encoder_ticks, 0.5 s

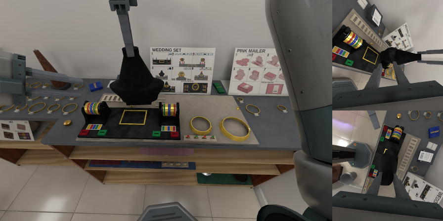R joints 131 -1 -111 63 -45 92 -37, 610 71 383, 0 0 -100, 100 7 0, 39. L joints 90 82 -71 129 -67 48 -102, 517 260 299, 45 -71 -54, 29 -46 84, 40. Torso joints 674. Base. Head -6 46. Camera 135 -5 550, 69 -8 -72, -11 -99 0
3533,2035,780,2763,1540,3096,1623,39,3076,2986,1237,3517,1282,2598,887,40,674,0,0,2048,1977,2569

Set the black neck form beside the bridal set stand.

3486,1983,765,2803,1519,3006,1692,36,3077,2985,1237,3518,1280,2598,890,40,674,0,0,2048,1978,2569
